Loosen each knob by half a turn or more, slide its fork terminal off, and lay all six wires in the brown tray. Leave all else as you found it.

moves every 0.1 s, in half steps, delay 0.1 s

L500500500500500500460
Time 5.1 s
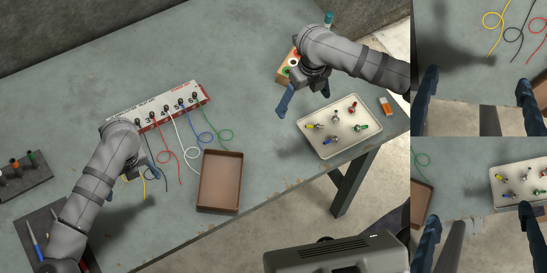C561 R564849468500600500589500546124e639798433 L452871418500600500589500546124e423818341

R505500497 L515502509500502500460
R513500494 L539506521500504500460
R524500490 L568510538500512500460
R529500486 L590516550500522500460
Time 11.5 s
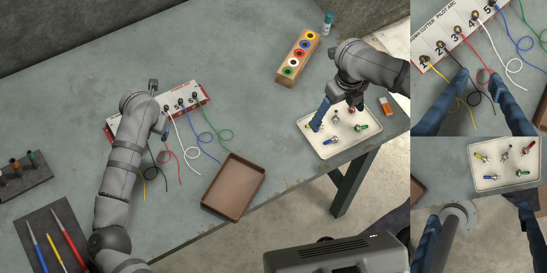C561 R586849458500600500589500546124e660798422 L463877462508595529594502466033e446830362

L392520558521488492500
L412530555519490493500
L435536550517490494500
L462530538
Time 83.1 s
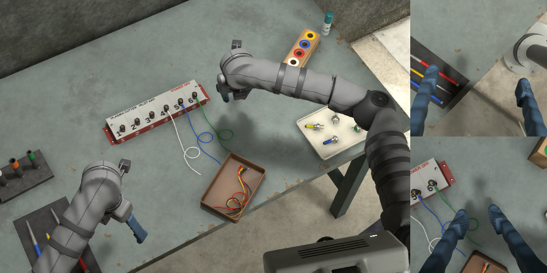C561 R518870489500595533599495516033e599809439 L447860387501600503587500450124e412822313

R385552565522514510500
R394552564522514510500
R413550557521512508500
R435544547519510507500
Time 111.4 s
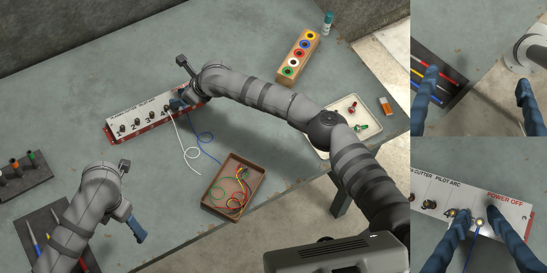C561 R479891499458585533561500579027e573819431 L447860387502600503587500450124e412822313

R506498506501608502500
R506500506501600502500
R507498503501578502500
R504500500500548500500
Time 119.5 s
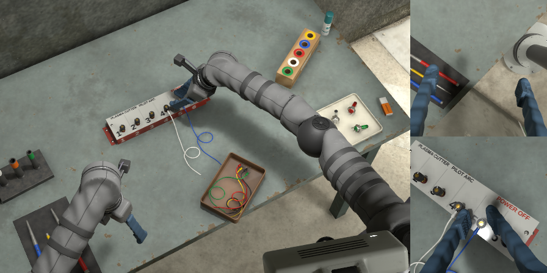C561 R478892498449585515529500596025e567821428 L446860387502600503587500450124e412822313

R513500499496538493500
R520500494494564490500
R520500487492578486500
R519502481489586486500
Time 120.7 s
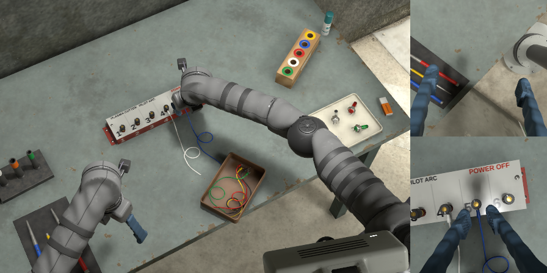C561 R483896493483594530588500548025e560817425 L446860387501600503587500450124e412822313

hold
R500500500500500500475
hold
hold
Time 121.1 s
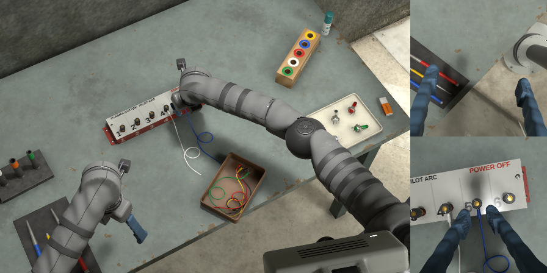C561 R483896493484594530588500548025e560817425 L446860387502600503587500450124e412822313

hold
hold
hold
hold
R502500496
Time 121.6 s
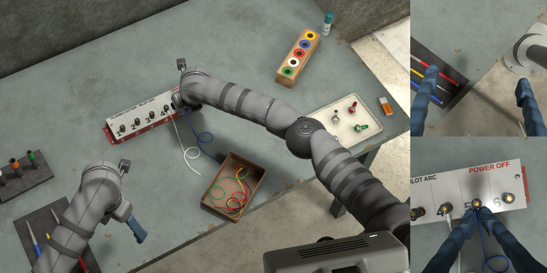C561 R483896493484594530588500548004e560817425 L447860387502600503587500450124e412822313

R505500490e521490515
R509500480
R514498473
R518494468
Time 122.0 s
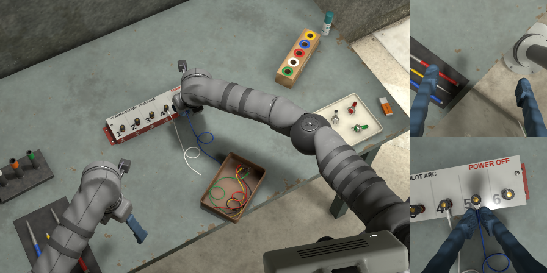C561 R484896491484594530588500548004e562816427 L446860387502600503587500450124e412822313

R521486466
R517464471496506500500
R512440478492512503500
R508414483488522503500
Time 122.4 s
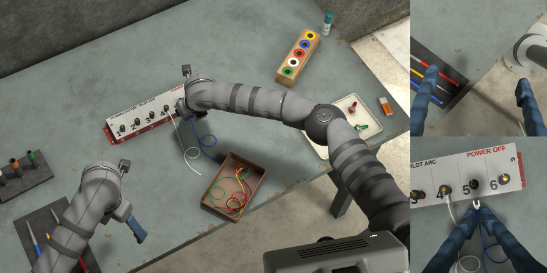C561 R487892486484594530589500546004e571813431 L447860387502600503587500450124e412822313

R509392485485530502500e508432509
R511378479483534503500e506422506
R513370475482536502500
R518368468482536502500
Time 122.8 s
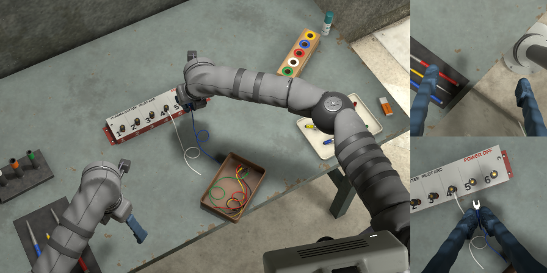C561 R489874483486596525595506531004e574803433 L446860387502600503587500450124e412822313

R521368461482536502500
R528374450484536501500
R535384438483538499500
R543400421483538499500
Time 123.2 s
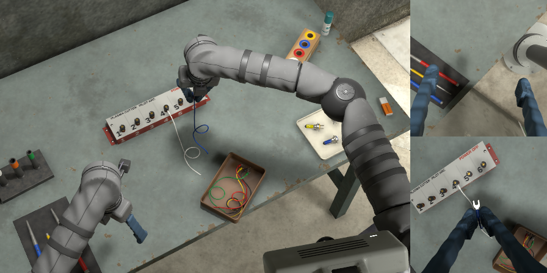C561 R492853476489598519599509510004e577789434 L447860387502600503587500450124e412822313

R552414409483538499500e552416496
R557434396483538496500
R561450386483538496500
R565468382483538496500
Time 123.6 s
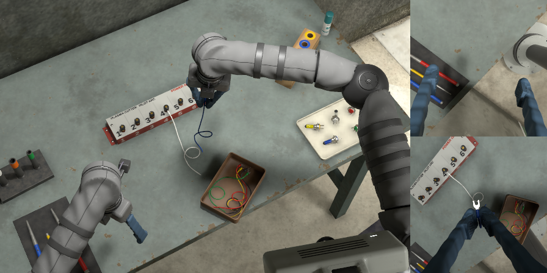C561 R501839461493599513599509487004e586776433 L447860387502600503587500450124e412822313

R569480379483538496500
R567490378482538494500
R565500382482538494500
R558508393484534493500
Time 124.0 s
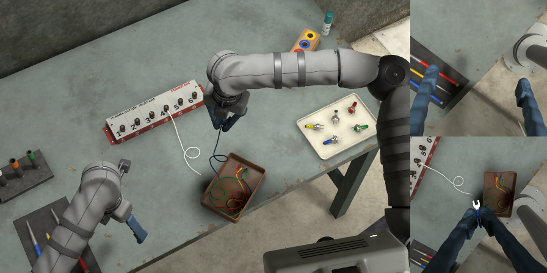C561 R512835441496600506594506465004e596765432 L447860387502600503587500450124e412822313

R550514410487530494500
R533514439492520495500
R518510468
hold
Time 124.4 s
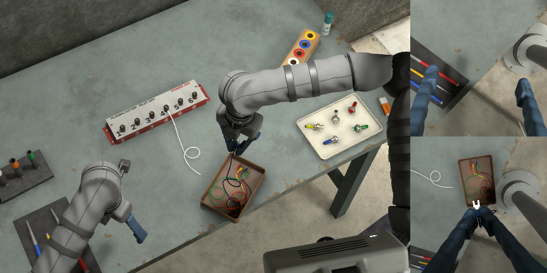C561 R520837427499600501587501451004e602760430 L447860387502600503587500450124e412822313

hold
hold
hold
hold
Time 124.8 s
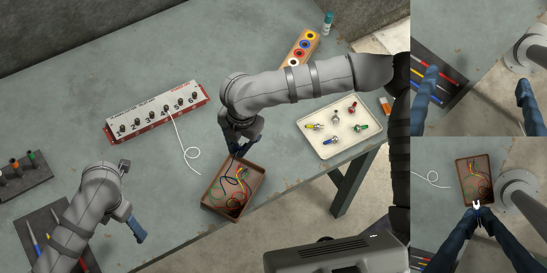C561 R520837426500600500587500450004e603759430 L446860387502600503587500450124e412822313

R500504500
R500528500
R501558502
R501590506
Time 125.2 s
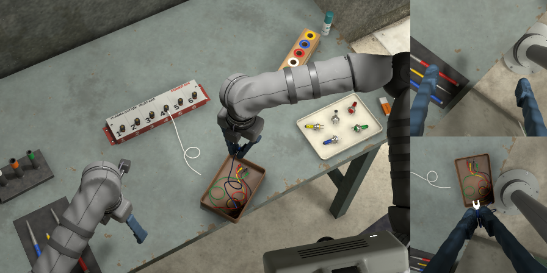C561 R520840426500600500587500450004e603760430 L447860387502600503587500450124e412822313

R505610511
R506618520
R511622529e504584528
R514620538
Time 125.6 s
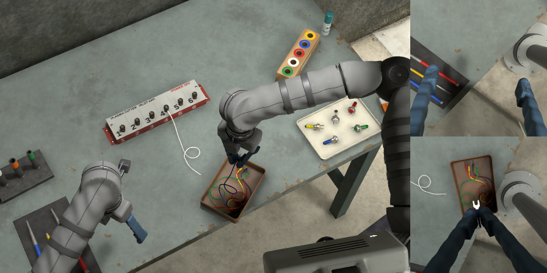C561 R521857429500600500587500450004e601769434 L446860387501600503587500450124e412822313

R519618542
R523618540
R523618533
R520616521
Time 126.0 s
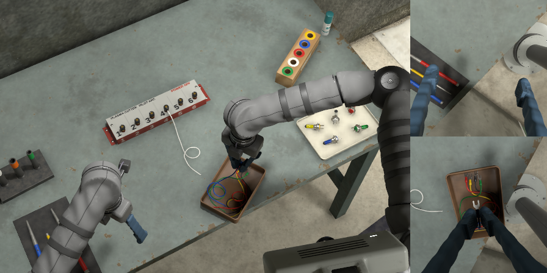C561 R524878435500600500587500450004e602783438 L447860387502600503587500450124e412822313

R514610508
R512592500
R507572496
R503542498
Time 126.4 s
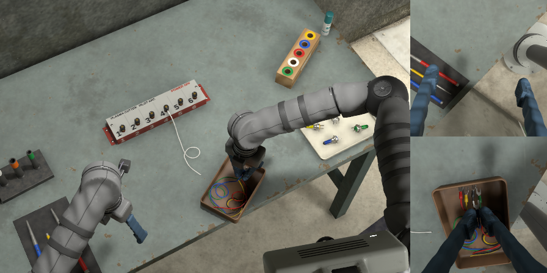C561 R526895437500600500587500450004e602795439 L446860387502600503587500450124e412822313

R501520497
hold
hold
hold
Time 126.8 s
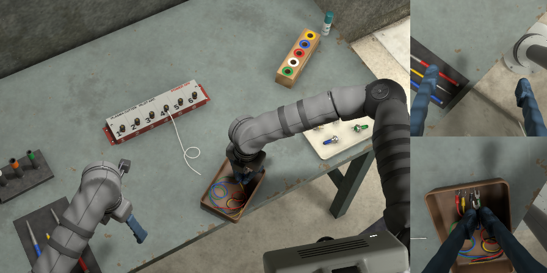C561 R527899437500600500587500450004e602798439 L446860387502600503587500450124e412822313

hold
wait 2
R500500500500500500527
hold
hold
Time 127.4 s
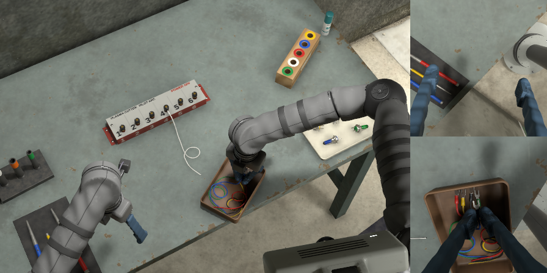C561 R527899437500600500587500450004e602798439 L446860387502600503587500450124e412822313

hold
hold
hold
R500496500
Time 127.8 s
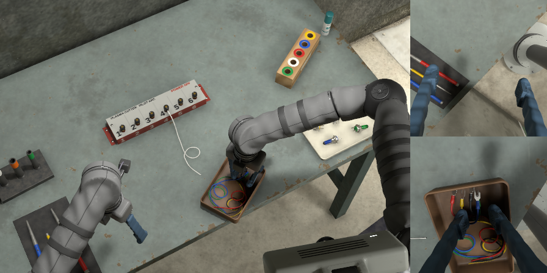C561 R527899437500600500587500450033e602798439 L446860387502600503587500450124e412822313

R500476500
R499452503
R492424510503496501500
R480410522508490502500
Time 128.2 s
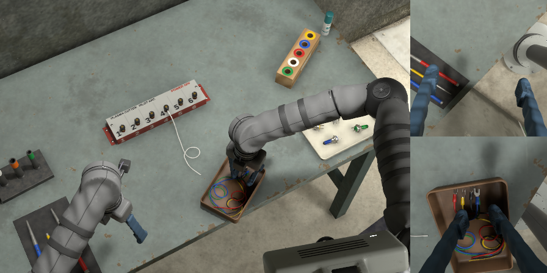C561 R527896437500600500587500450033e603796439 L446860387502600503587500450124e412822313

R453418546517482501500
R427436569522476501500
R409458588526472500500
R399474596526470500500
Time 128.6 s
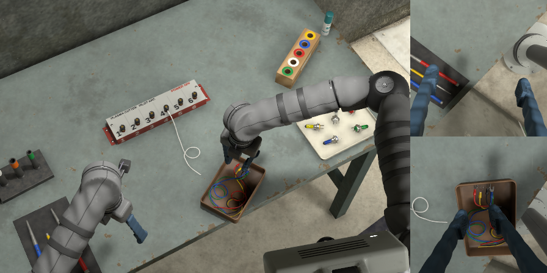C561 R520883443498600508591505458033e600789438 L447860387501600503587500450124e412822313

R397486600528470499500
R393494600529470498500
R393498600529470498500
R394500599531472497500
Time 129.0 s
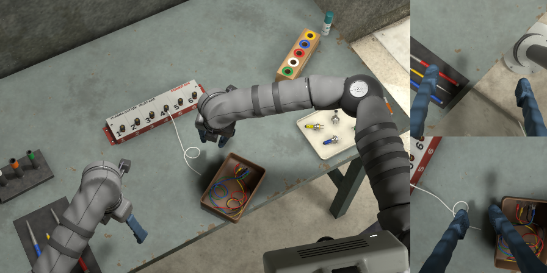C561 R503879459497598522596509475033e585791436 L447860387501600503587500450124e412821313

R395504601531472497500
R397506602533472496500
R400514605532472494500
R406524603532472494500
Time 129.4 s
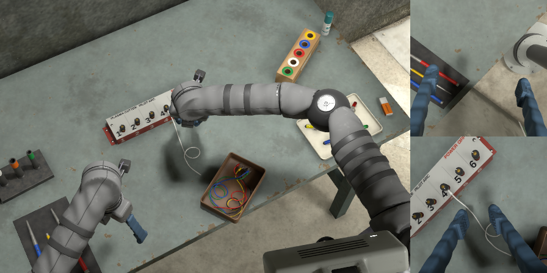C561 R485879476494593536599509493033e567798431 L446860387501600503587500450124e412821313

R424542590532474492500
R443556571532474492500
R466558545528478492500
R483552525523482495500
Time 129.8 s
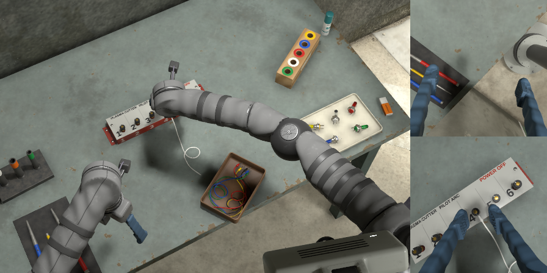C561 R472885491492586550600504509033e548811418 L446860387501600503587500450124e412821313

R491534513515490498500
hold
R497506502
hold
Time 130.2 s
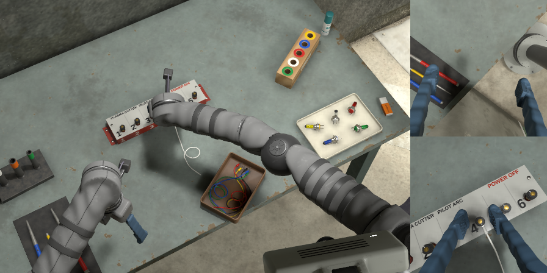C561 R470891494490581557599500517033e544817413 L447860387501600503587500450124e412822313

hold
hold
R500500500500500500467
R503500501
hold
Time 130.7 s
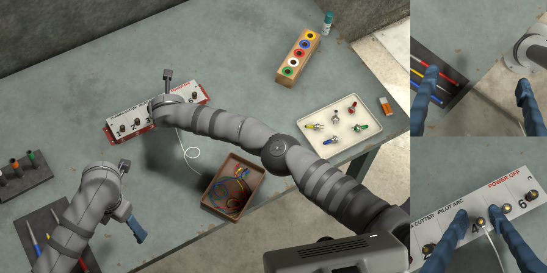C561 R470892494490581558599500517033e545817414 L446860387502600503587500450124e412822313

hold
R502502499500496500500
R497500499500478500500
R497500499500458500500e568472559
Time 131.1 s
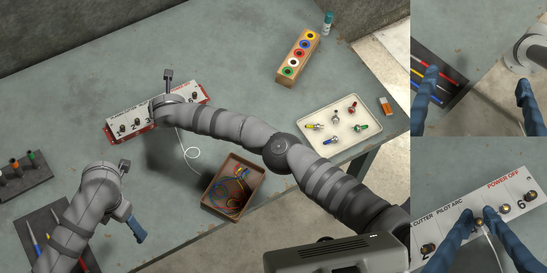C561 R470892494489581558598500518015e545817414 L446860387502600503587500450124e412822313

R494500499500436500500e588470570
R493500497500422500500e595480566
R493502497498414501500e589500553
R492502495498410501500
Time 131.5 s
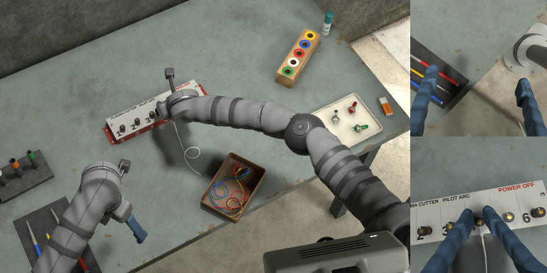C561 R469892494470581550585500552015e558813425 L446860387502600503587500450124e412822313

R493500497500412500500
R492500495501414502500
R495500496501422502500
R496500498501430502500
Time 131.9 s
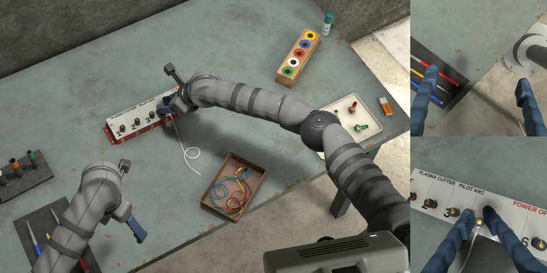C561 R468892493449582528549501587015e569817430 L446860387502600503587500450124e412822313

R496500498502450503500
hold
hold
hold
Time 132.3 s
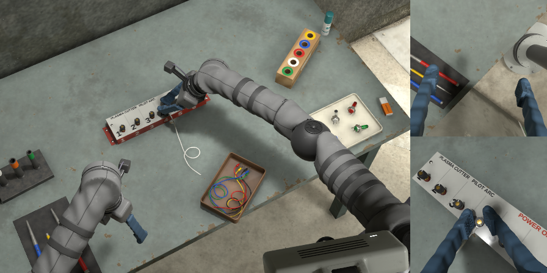C561 R468891492442581513523501597015e563822426 L447860387502600503587500450124e412822313

R498502501502500499500
hold
R499502503502500499512
hold
hold
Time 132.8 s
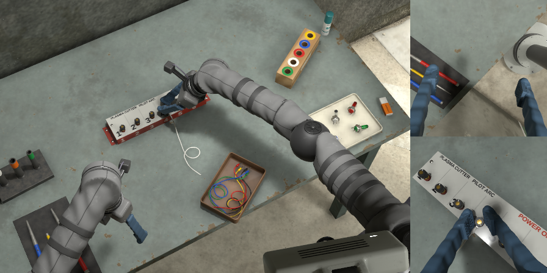C561 R468891492443581513523501597015e563822426 L447860387502600503587500450124e412822313

hold
hold
R500500500
R501498502500510500500
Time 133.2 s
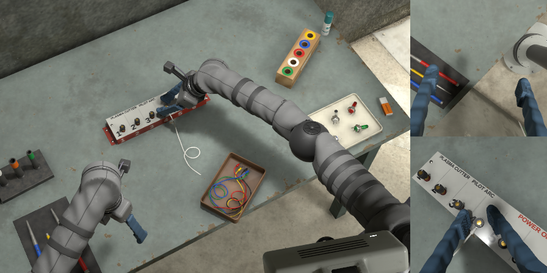C561 R468892493443581513523500597027e562822425 L446860387502600503587500450124e412822313

R500498504500534500500
R502498503500558500500
R504498502500574500500
R506500501500580500500
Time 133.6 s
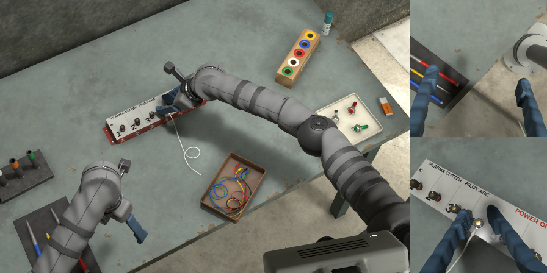C561 R468891493447581525543500590027e567821428 L447860387502600503587500450124e412822313

R506502501498586501500
R505500504498594501500
R505498504501600502500
R506498506503598501500
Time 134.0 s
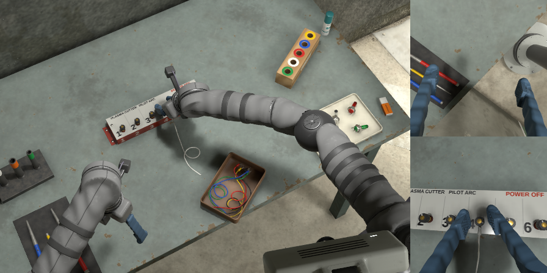C561 R469892494465581547581500559027e565815428 L447860387502600503587500450124e412822313

R507500503502584499500
R506500499500556500500
hold
hold
